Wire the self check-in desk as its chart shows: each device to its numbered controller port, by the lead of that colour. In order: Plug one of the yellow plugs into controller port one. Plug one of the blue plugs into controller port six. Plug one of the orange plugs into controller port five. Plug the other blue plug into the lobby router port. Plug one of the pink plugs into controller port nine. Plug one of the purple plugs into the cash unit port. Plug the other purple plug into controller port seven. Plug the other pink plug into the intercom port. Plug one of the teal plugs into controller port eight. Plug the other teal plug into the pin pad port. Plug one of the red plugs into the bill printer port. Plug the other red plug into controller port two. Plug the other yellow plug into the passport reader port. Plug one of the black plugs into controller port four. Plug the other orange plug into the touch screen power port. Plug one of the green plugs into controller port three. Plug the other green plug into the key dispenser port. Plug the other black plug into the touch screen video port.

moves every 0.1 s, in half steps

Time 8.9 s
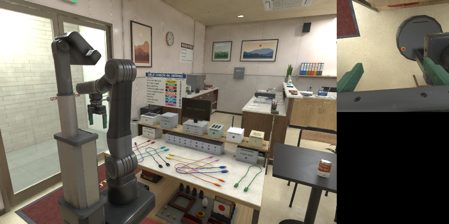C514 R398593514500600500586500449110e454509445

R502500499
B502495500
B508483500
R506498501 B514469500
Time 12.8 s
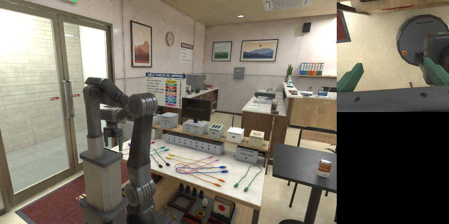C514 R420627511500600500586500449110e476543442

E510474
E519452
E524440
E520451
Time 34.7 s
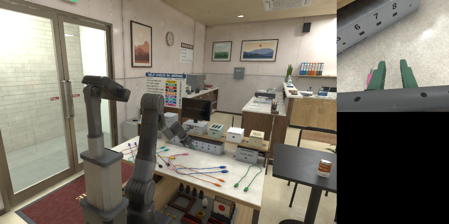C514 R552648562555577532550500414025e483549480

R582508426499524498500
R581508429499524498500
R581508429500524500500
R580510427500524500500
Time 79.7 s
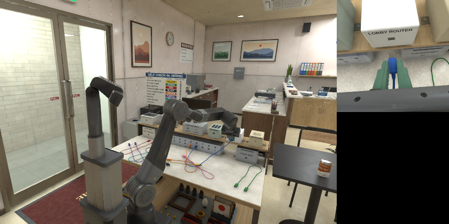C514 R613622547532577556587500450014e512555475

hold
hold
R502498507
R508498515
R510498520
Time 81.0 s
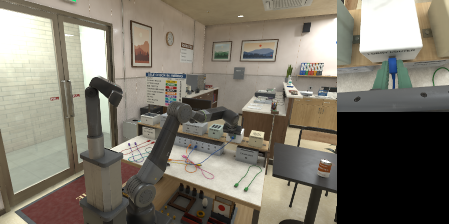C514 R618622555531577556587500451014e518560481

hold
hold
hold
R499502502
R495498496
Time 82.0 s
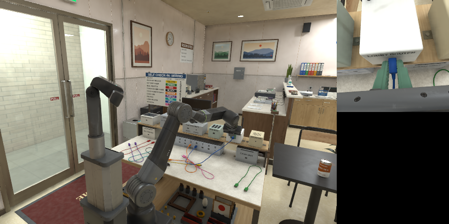C514 R618622556532576556587500451014e517559481

hold
hold
R492492487
R479480466500498500500
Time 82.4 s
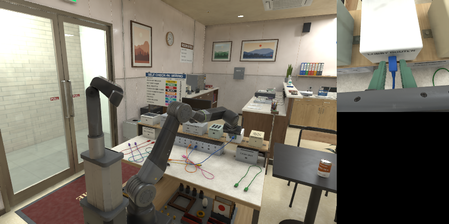C514 R617622554532577556587500451024e517559480

R462474446500496500500
R447480435499492502500
R439500433497486503500
R434522437493478502500
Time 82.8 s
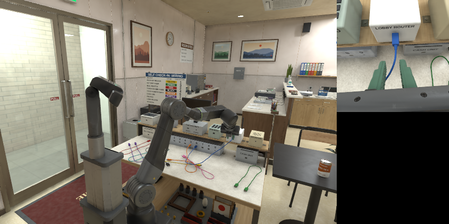C514 R608619541528577557590500456024e508552471

R428540442492474504500
R426548443492472504500
R427552446491470503497
R427552446491470501500
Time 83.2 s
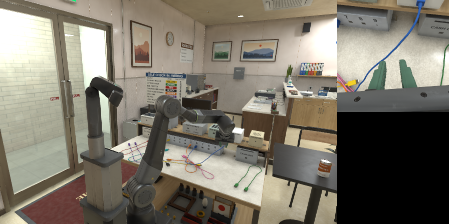C514 R592629529514581557597500475024e502549464

R427552446491470501500
R427552446491470501500
R427554446491470501500
R427552446491470501500
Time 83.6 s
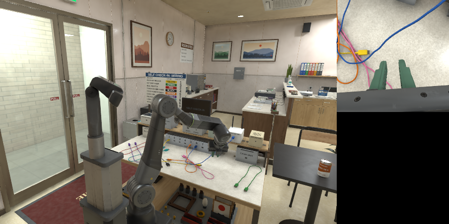C514 R577641517502584554600500498021e497547460

R431550447491472501500
R434548450492474500500
R444540457492478500500
R460530468494482500500
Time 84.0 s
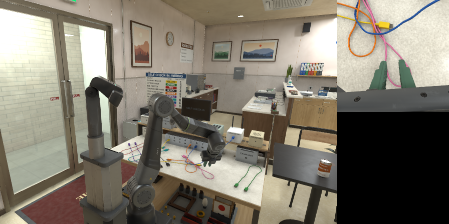C514 R563651507492587548599500517021e494546458

R477518480496490501500
R490506493498496499500
R496500499
hold
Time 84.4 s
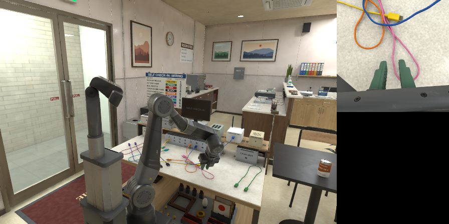C514 R560654504490588546598500522021e494546458

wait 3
R497500501
hold
R497500501
hold
hold
R498514508500492500500
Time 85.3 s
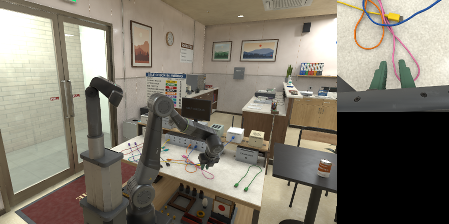C514 R560654504490588546598500522021e494546458

R495528515500486500500
R495538517500486500500
R496538513500490500500
R498534508500494500500
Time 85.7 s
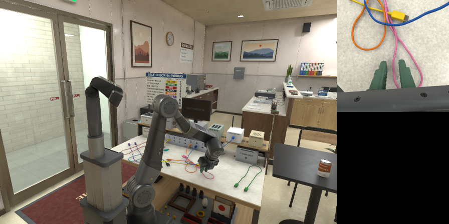C514 R559661508485588545595500531021e500548462

R497528503
R497516501
R498504499
R498500499500500500479
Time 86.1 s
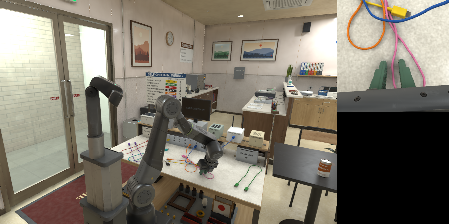C514 R559665508485588545595500532021e503549463

hold
hold
hold
hold
hold
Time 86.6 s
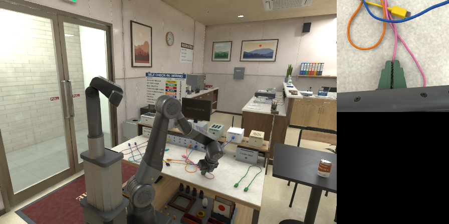C514 R559665508485588545595500532002e503549463

hold
hold
R499470497
R503442490
R515428471
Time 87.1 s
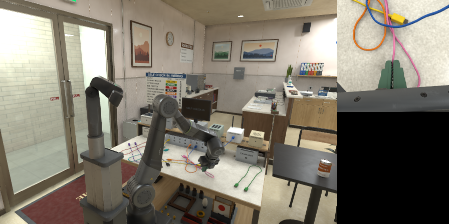C514 R560657506485588545595500532002e499548461

R528434452500502500500
R540448433500504500500
R548462421
R552468416500504500500
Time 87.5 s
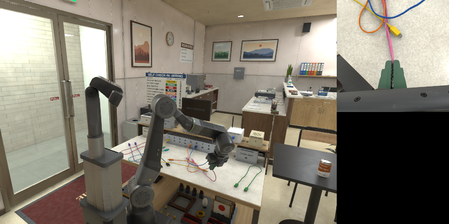C514 R569647491486588545596500530002e498547456

R552466416
R545452424498508499500
R536436440498512499500
R517418474500518500500
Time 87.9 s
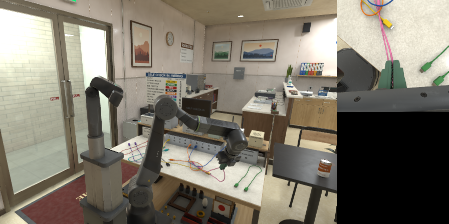C514 R579635477489588546597500522002e499547451

R501404504500522500500
R490398524500524500500
R486400531500524500500
R486402531500524500500
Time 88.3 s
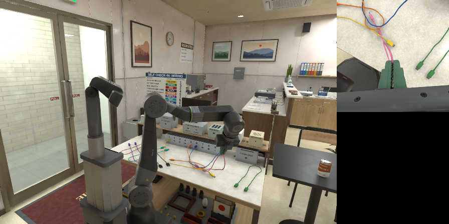C514 R577613481498588547600500504002e488544450

R484400531500524500500
R484400531500522500500
R485400533500522500500
R486400531500524500500
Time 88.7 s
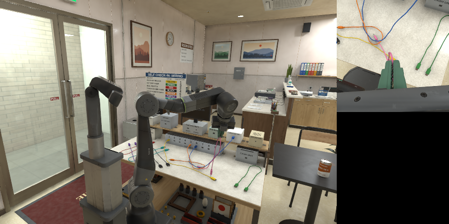C514 R574592488506589546599500487002e479543449

R484400531502524501500
R484400531503524499500
R486402531501524498500
R486402531500524500500
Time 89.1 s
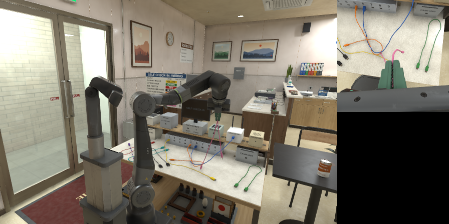C514 R571570495515588544595500469002e475543448

R486402531502522501500
R487406529502522501500
R488414526500520500500
R490434520500516500500
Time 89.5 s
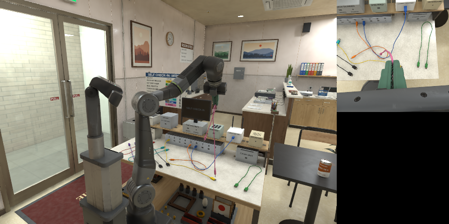C514 R568550500522588542589500454002e477543450

R493456515500510500500
R496476507
hold
hold
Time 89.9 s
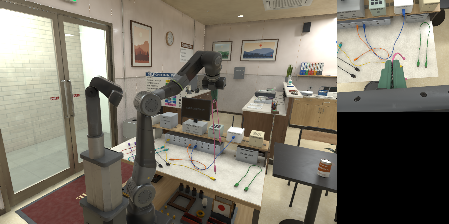C514 R568546502523588541587500451002e480543452

hold
hold
hold
hold
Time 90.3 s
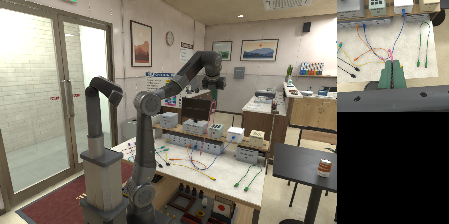C514 R568546502523588541587500451002e480543452

hold
R497500501500502500500
hold
R498498499
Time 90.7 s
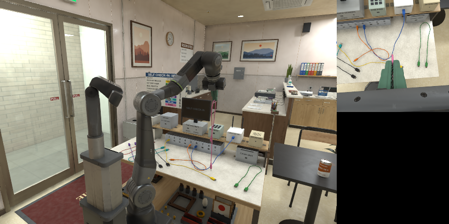C514 R567546502523588541587500451002e479543452

hold
hold
hold
hold
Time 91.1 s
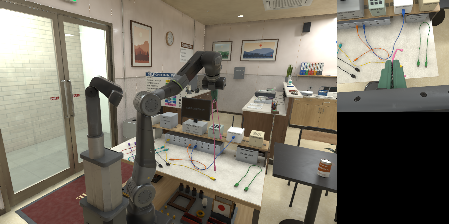C514 R568546502523588541587500451002e479543452

hold
hold
hold
hold
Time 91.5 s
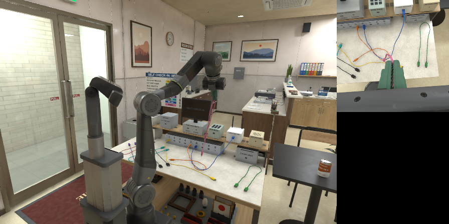C514 R568546502523588541587500451002e480543452

hold
hold
hold
hold
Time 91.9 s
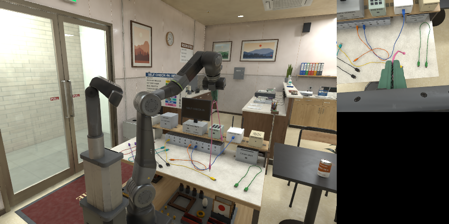C514 R568546502523588541587500451002e480543452

hold
hold
hold
hold
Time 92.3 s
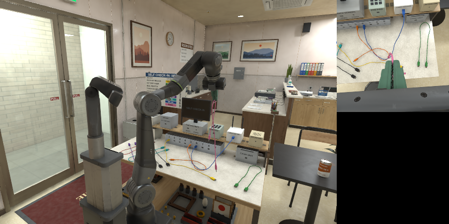C514 R568546502523588541587500451002e479543452

hold
hold
hold
hold
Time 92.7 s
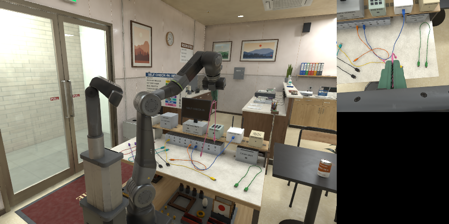C514 R568546502523588541587500451002e479543452

hold
hold
hold
hold
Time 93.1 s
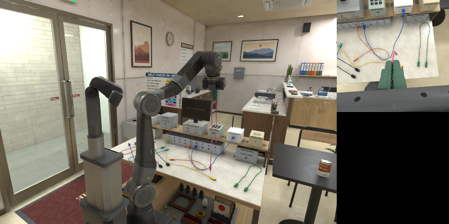C514 R568546502523588541587500451002e479543452

hold
hold
hold
hold
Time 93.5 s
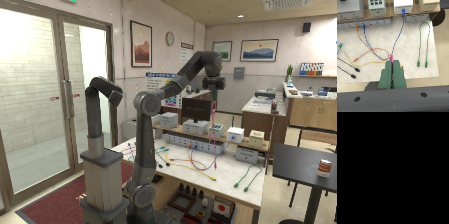C514 R568546502523588541587500451002e479543452

hold
hold
hold
hold
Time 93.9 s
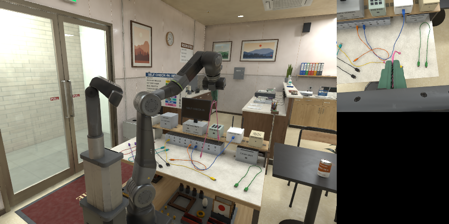C514 R568546502523588541587500451002e479543452

hold
hold
hold
hold
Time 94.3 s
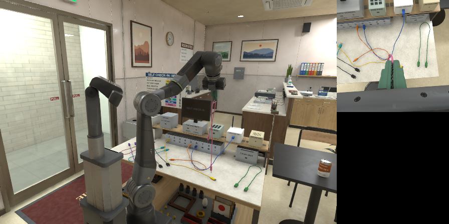C514 R568546502523588541587500451002e479543452

hold
hold
hold
hold
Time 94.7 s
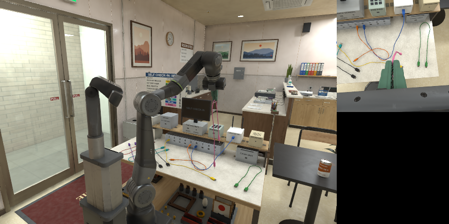C514 R568546502523588541587500451002e479543452

hold
hold
hold
hold
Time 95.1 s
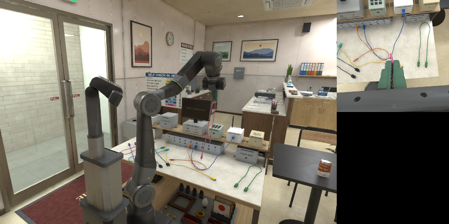C514 R568546502523588541587500451002e479543452

hold
hold
hold
hold
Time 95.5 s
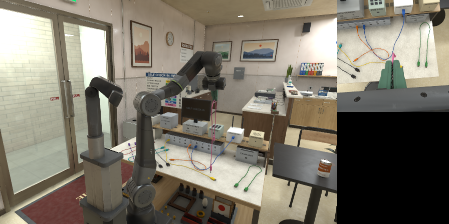C514 R568546502523588541587500451002e479543452

hold
hold
hold
R471504512
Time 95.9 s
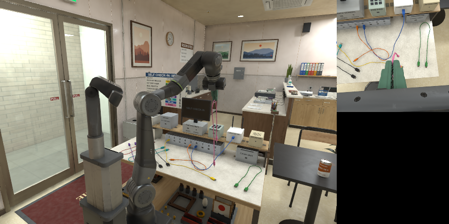C514 R567546502523588541587500450002e479543452

R442510526
R416512534
R404516539
R399518542
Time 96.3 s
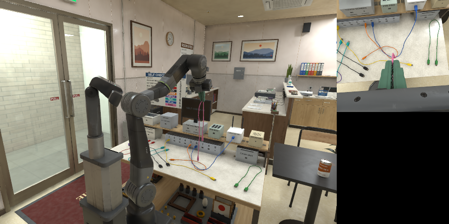C514 R549550510524588541587500450002e468543444

R401522542502498501500
R404534539502492501500
R412548533500486500500
R433570521499478502500
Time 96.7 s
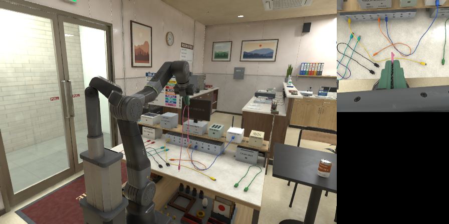C514 R529559517521588542590499457002e461544431

R458588508499468502500
R485596493501464503500
R505594483502462501500
R520594477500462500500
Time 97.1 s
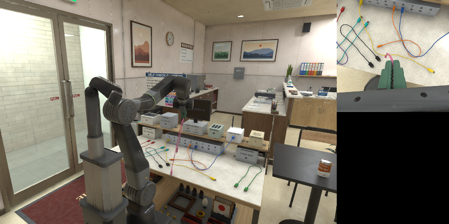C514 R527579516508588547598500483002e456546426

R525594474498462499500
R527594473498464499500
R528594471500464500500
R535592469500466500500
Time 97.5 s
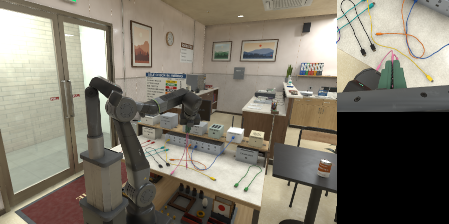C514 R533600509495588547599500510002e456545433

R544588466498470499500
R554584462498476499500
R560580462500480500500
R563578461501482498500
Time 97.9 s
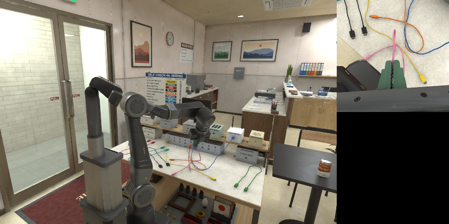C514 R545618501486588546596501528002e466543444

R563578461499484497500
R563576459498484499500
R565576460498484499500
R564576462501484498500
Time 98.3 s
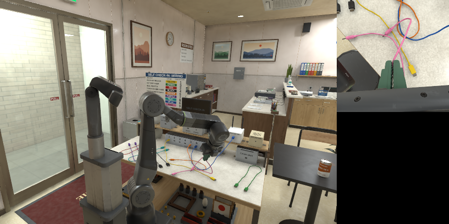C514 R559635493481588544592500539002e484544452

R563576461501484498500
R558574464498486499500
R552572468498488499500
R540570473501490498500
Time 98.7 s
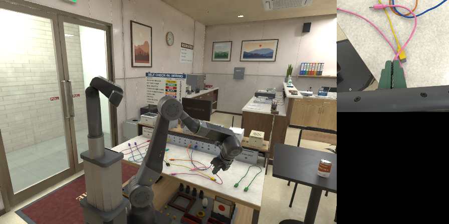C514 R572651485477588541587500549002e505549456

R530566478501494498500
R521558486
R513550492498500499515
R506528495
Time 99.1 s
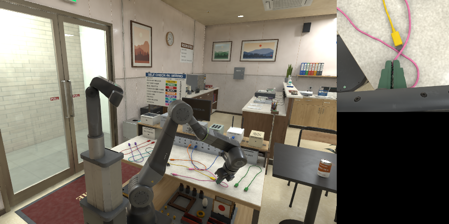C514 R576664482476588541586500550002e516553457

hold
R498498499
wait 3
R497498501
hold
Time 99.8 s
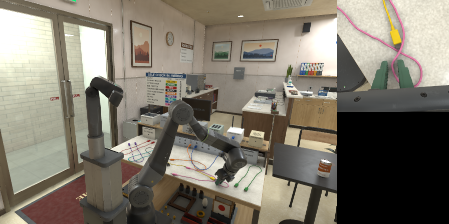C514 R576664482476588541586500550017e517554457

hold
hold
E508500
E532500
E565500
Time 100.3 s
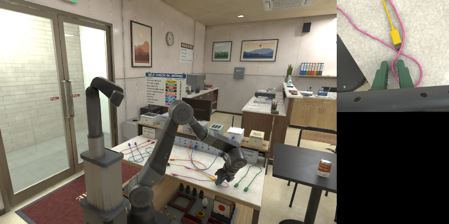C514 R576664482476588541586500550017e517554457

E596500
E616500
E619500
E603500
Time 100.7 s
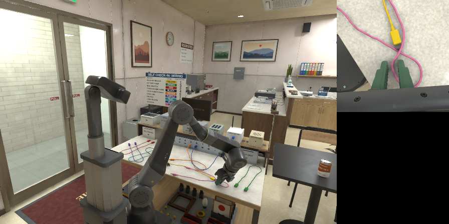C514 R576664482476588541586500550017e517554457

E571500
hold
hold
hold
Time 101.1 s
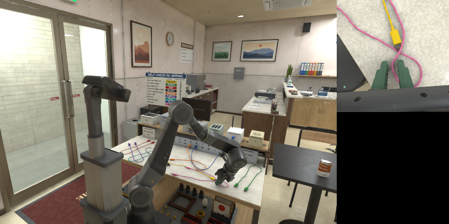C514 R576664482476588541586500550017e517554457

hold
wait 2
R497494499
R494466501500498500500
R484438505503494501500
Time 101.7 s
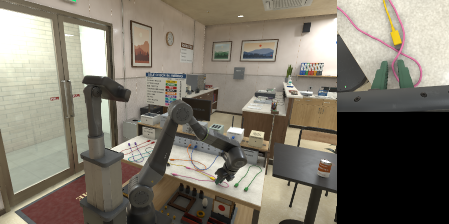C514 R576661482476588541586500551017e515553457

R456434517504484502500
R427448527505476504503
R408472533508470505500
R399494534509466507500
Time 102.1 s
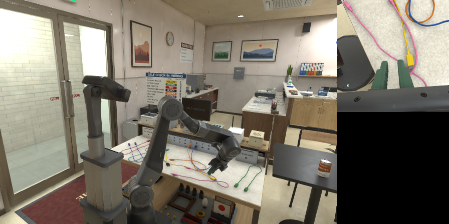C514 R563650487468586539577500564017e504548456

R396506536508464509500
R394506537508464509504
R394506537508464509500
R395506534506464510500
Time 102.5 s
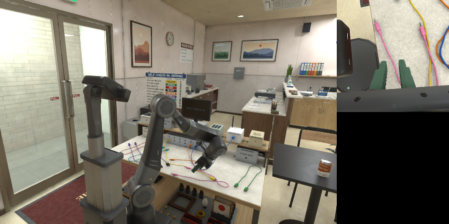C514 R540652495453582533557500582021e496546458

R399506534505466509500
R407506532505468509500
R425504523504474507500
R449502516503482505500
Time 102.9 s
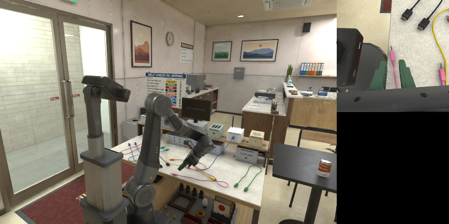C514 R521653502441578523537500593021e491546460

R475500508
R492500502
hold
hold
